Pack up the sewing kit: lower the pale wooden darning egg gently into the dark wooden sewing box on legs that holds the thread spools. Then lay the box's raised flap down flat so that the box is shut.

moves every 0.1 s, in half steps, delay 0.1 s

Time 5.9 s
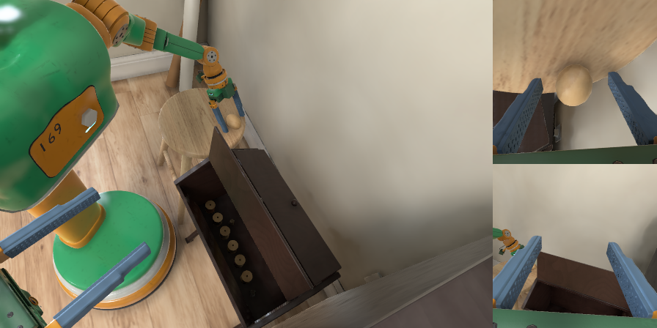C558 R479587281567507574574501433080e418627247 L515701410538588471559501581080e454621408

L498500502500500500460
L498500500500500500460
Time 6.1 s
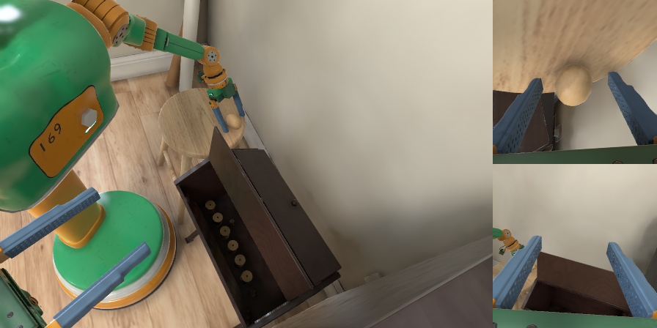C558 R479587281567507574574501433080e418627247 L515701410538588471559501581080e454621408

L500500500500500500460
L500500500500500500460
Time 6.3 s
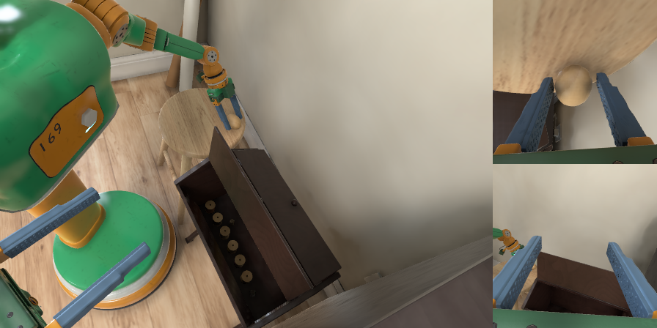C558 R479587281567507574574501433080e418627247 L515701410538588471559501581041e454621408

L498500500500500500490
L498498500502500500490
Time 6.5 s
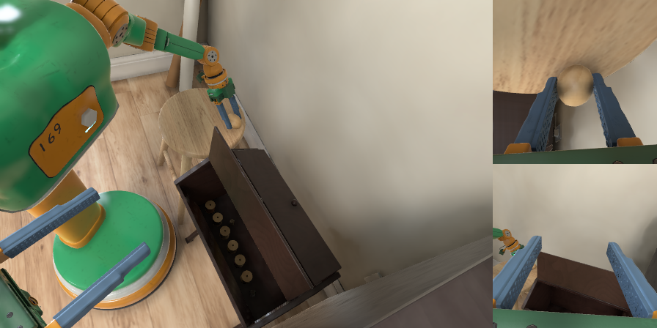C558 R479587281567507574574501433080e418627247 L515701410538588471559501581041e455621408

L498498500502500500490
L500500500
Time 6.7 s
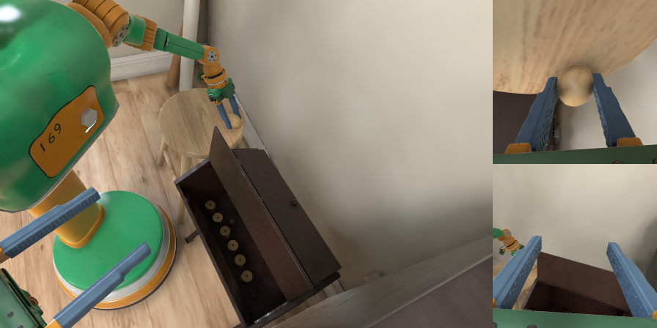C558 R479587281567507574574501433080e418627247 L515701410538588472559500581041e454621408

L500496500
L498480500
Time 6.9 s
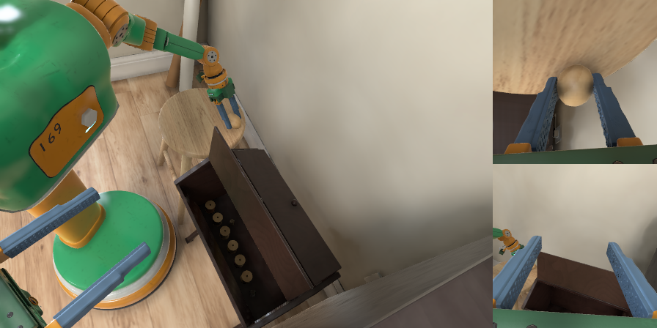C558 R479587281567507574574501433080e418627247 L515701410538588472559500581041e454621408

L496462502
L494450502498500500500
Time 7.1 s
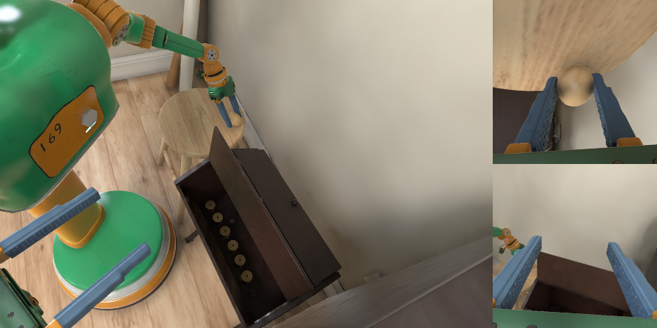C558 R479587281567507574574501433080e418627247 L515698411538588472559500581041e453620409

L494446502
L494454500
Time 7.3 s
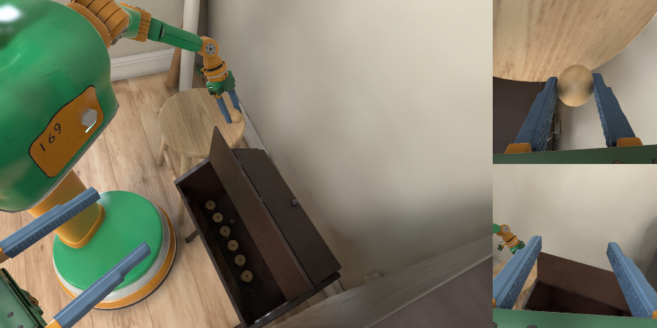C558 R479587281567507574574501433080e418627247 L514693411538588472559500581041e451617411

L496466500
L498480500
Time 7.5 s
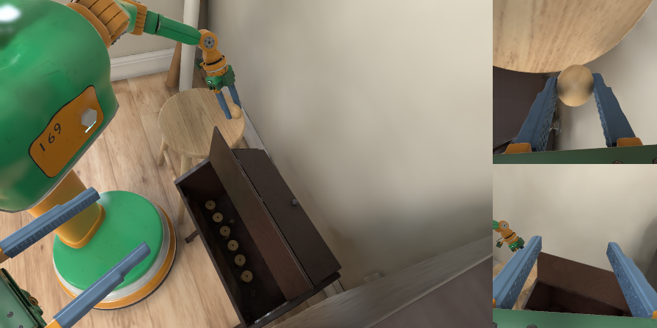C558 R479587281567507574574501433080e418627247 L514688411538588472559500581041e448614413

hold
hold
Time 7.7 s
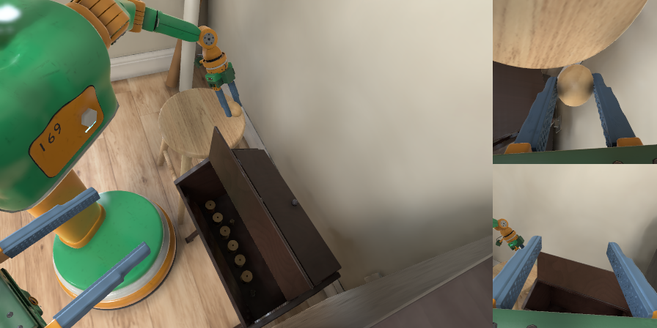C558 R479587281567507574574501433080e418627247 L514687411538588472559501581041e448613414

hold
R498496498 L498496500
R498482498e500482500 L498482500e500478502
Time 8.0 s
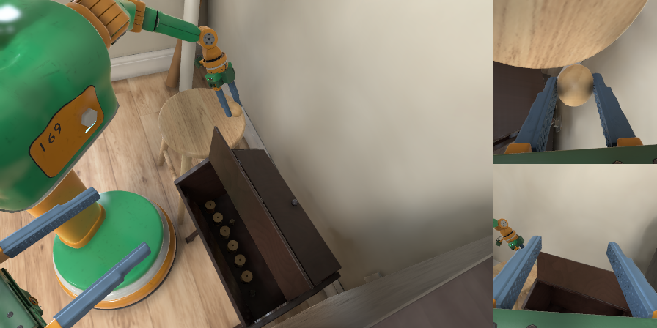C558 R479587281567507574574501433080e418627247 L514687411538588471559501581041e448613414

R498466500e500466502 L498464498e502460502
R498454500e500454502 L500452498e500452502
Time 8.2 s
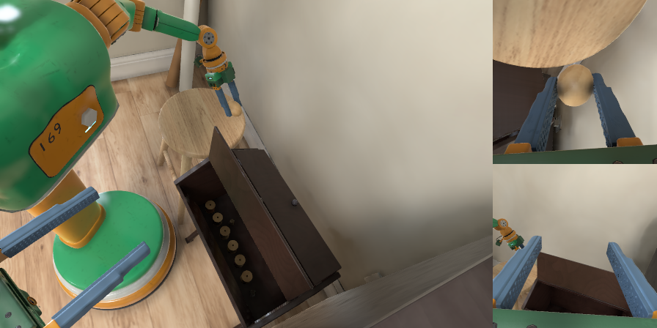C558 R479585281567507574574501433080e418626246 L514685411538588472559501581041e447611414

R498454500e500454498 L500452500e500454500
R498460498e498458502 L498458500e500458500
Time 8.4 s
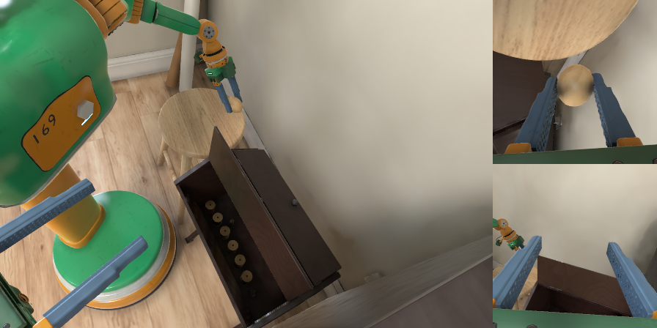C558 R479580281567507574574501433080e418621247 L514680411538588472559501581041e448606414

R498474498e498472506 L498474500e500472498
Le500488498
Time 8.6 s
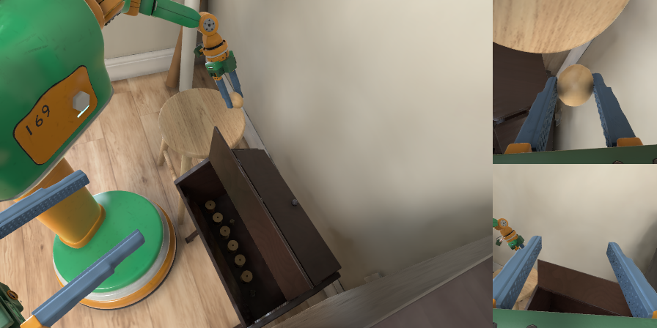C558 R479576281567507574574501433080e418617247 L514676411538588472559501581041e448601414

hold
hold
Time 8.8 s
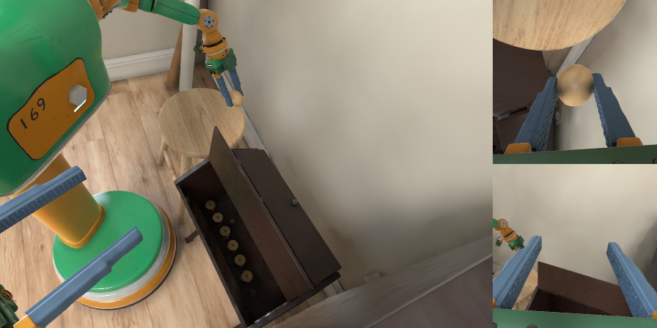C558 R479575281567507574574501433080e417615247 L514675411538588471559501581041e448600414

hold
hold
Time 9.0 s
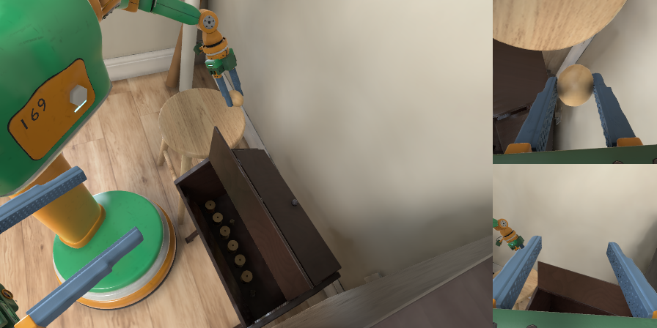C558 R479575281567507574574501433080e417615247 L514675411538588472559501581041e448600414

R498500500 L492500471498508504500
L483500440495516508500
